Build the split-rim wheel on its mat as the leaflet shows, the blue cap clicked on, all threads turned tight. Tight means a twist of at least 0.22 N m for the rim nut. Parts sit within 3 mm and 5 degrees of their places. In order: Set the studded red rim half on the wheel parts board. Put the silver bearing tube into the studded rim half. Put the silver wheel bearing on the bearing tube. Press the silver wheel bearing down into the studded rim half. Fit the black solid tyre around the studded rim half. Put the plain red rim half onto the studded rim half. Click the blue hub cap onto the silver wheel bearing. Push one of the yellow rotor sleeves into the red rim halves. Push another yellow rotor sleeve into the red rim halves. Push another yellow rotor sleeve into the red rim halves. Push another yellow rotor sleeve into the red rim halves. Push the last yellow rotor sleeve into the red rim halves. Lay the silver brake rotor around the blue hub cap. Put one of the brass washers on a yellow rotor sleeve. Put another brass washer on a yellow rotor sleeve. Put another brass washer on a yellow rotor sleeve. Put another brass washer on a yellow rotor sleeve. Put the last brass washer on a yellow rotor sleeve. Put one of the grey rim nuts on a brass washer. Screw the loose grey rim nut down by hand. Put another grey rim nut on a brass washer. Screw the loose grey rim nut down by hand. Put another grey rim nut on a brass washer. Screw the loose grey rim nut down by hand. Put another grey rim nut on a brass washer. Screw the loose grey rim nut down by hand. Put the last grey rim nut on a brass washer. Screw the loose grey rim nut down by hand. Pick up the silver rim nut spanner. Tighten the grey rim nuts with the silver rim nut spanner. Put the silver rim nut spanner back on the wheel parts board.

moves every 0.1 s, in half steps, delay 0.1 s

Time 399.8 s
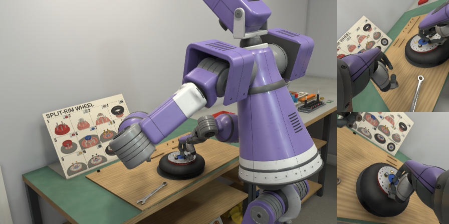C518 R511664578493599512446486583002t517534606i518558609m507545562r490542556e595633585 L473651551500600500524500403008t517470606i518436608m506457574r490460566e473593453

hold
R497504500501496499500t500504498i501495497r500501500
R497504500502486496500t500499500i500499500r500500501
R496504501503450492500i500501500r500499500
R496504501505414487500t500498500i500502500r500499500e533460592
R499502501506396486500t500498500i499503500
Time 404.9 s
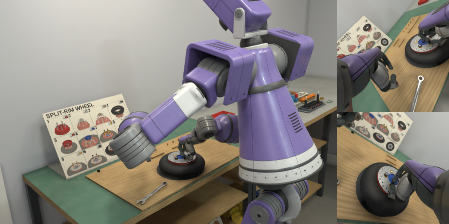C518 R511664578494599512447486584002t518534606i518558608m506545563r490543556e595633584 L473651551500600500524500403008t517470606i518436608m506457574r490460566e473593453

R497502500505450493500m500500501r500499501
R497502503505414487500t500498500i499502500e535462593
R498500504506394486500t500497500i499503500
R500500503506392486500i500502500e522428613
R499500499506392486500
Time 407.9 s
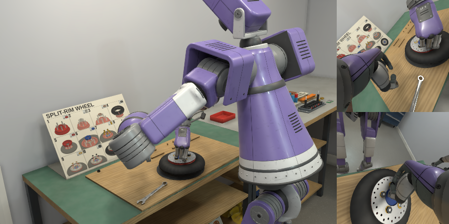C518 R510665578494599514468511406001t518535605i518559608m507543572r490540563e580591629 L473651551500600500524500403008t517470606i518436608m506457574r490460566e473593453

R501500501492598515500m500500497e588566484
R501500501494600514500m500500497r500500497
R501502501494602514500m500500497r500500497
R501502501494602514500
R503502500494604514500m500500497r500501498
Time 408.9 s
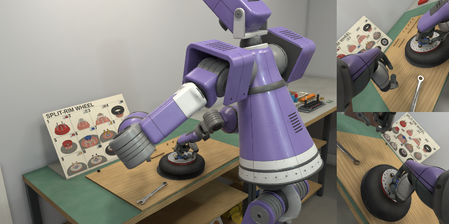C518 R511664578493599512418488555001t517534606i518558609m507544564r490542557e599630593 L473651551500600500524500403008t517470606i518436608m506457574r490460566e473593453

R501502499497568508500m500501499r499501499
R499502499500526503500
hold
hold
R497502500501496499500t501507497i502492495
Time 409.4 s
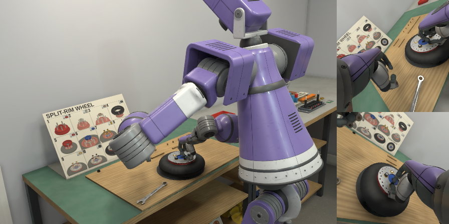C518 R511664578493599512446486583002t517534606i518558609m507545562r489543556e595633584 L473651551500600500524500403008t517470606i518436608m506457574r490460566e473593453

R497502500500486497500t501503499i501497498
R497502500502450493500t500499500i500501500
R496502501506414489500e535460591
R497502503508396488500t500498500i499502500
R499502501506392486500t500497500i499503500
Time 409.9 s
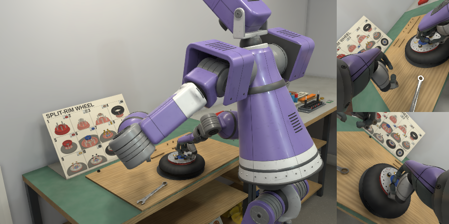C518 R511665578494599513416488553004t518533606i518559608m507545562r489543556e601626600 L473651551500600500524500403008t517470606i518436608m506457574r490460566e473593453

R499500501508388485500e504418611
R497500500506390486500t500498500i500502500
R497500500505388485500t500501500i500502500m500499505r500498504
R499500499505390485500m500498507r501499505
R500498500505394485500i500501499m500499508r501499505
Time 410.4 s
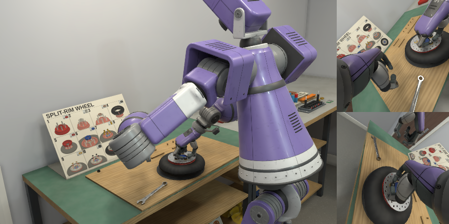C518 R510665578494599514410500457007t517531606i518562608m507544565r489542558e595604624 L473651551500600500524500403008t517470606i518436608m506457574r490460566e473593453

R499498501505396485500m500500506r500499506
R497498500503398486500m500500505r500499505
R496498498505394487500r500499504
R499498496506392486500
R502498496505390485500
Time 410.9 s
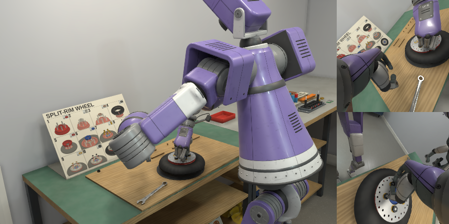C518 R510665578493599514483513402006t518531606i518563608m507543574r490540565e573590627 L473651551500600500524500403008t517470606i518436608m506457574r490460566e473593453

R502500496506392483500
R500500497508394485500
R499498499505428490500
R500498500502468496500e471490483
hold
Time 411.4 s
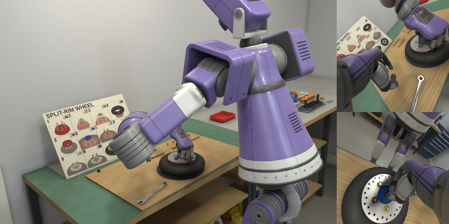C518 R510665577493599513560514421006t518532606i518563608m507543574r490540566e557588618 L473651551500600500524500403008t517470606i518436608m506457574r490460566e473593453

hold
R500500500500504500500t500501500i500499500
R499500499500510500500t500505500i500495500
R500500500499526501500
R500500500497542506500i501495500
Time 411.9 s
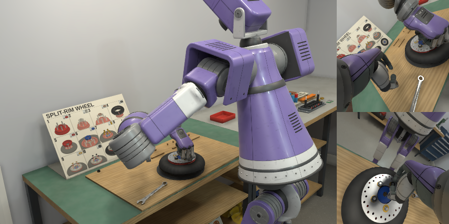C518 R510665577494599513557515419003t518534606i518560608m507543574r490540566e558588619 L473651551500600500524500403008t517470606i518436608m506457574r490460566e473593453

R500500503495568510500t500500501i500500499
R500502503495590513500t501500498i501496498e576506541
R498502504494602514500t501504496i501493496m500500497r500500497
R500500503494604514500t502507495i502491495
R501500504491600514500t501508496i502491496m500500497r500500497
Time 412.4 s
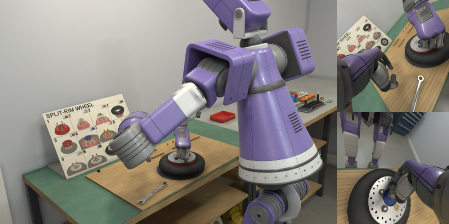C518 R510665577494599514487513402002t518534606i518559607m507544572r490540564e576591628 L473651551500600500524500403008t517470606i518436608m506457574r490460566e473593453

R501500501491598514500t501509496m500500497r500500497e586538505
R503500503494602514500i501490496m500500497e590564485
R503500500494602514500m500500497r500500497
R501500501492604515500i501490495m500500497r500501497
R501502501494604514500
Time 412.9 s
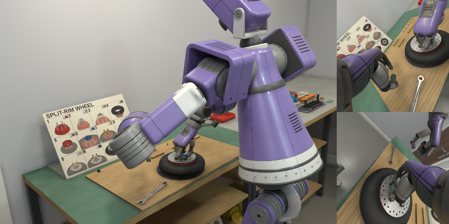C518 R510665578494599513413502450002t518534606i518559609m507544568r490540560e597606623 L473651551500600500524500403008t517470606i518436608m506457574r490460566e473593453

R501502501494606514500m500500497r500501497
R500502500494604514500
R500502500495604515500
R501502499497606514500i502491494m500501498r500501499e482572392
R501502499495606513500
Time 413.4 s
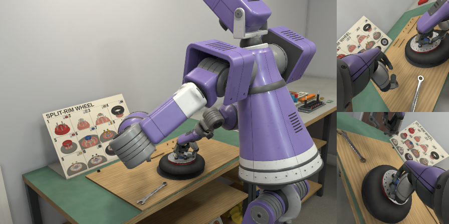C518 R511664578493599512409489541002t518534606i518558609m507544564r490541556e601627598 L473651551500600500524500403008t517470606i518436608m506457574r490460566e473593453

R500502500495600513500
R499502499497568508500
R499502499500528503500
R497502500500506500500
hold
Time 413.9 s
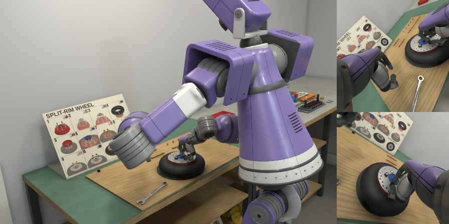C518 R511664578493599512448486584002t517534606i518558609m507545563r490542556e595634583 L473651551500600500524500403008t517470606i518436608m506457574r490460566e473593453

Rt501507497i502493495r500501500
R499502501501496499500t500503499i500497498e498496510
R497502500501488499500t500499500i500501500r500499500e502494520
R496502501503454494500r500499500
R497502503505416487500t500498500i500502500
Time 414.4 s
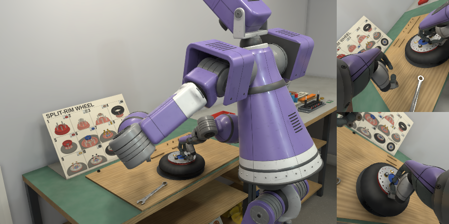C518 R511665578493599512442486580003t517534606i518559608m507545563r490542556e597632588 L473651551500600500524500403008t517470606i518436608m506457574r490460566e473593453

R498500504508394485500t500497500i499503500e535444612
R499500501508390485500
R499500499506390486500t500499500i500502500m500499504r500499504e508420609
R499500499505388485500t500501501m500498507r500499505
R499500499505392485500m500498507r500499507
